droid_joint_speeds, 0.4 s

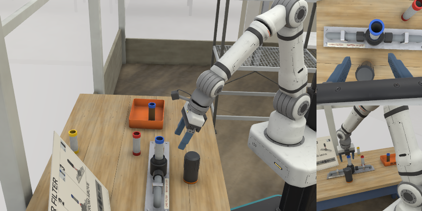R joints -10 13 114 -19 35 -138, 578 51 968, 36 -13 -93, -30 -95 1, 76. Torso joints 416. Camera 1075 988 1676, -35 -80 -48, -92 39 3

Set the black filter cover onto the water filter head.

[0.03, 0.25, -0.23, 0.63, 0.68, -0.83, 0.31, 0.000]
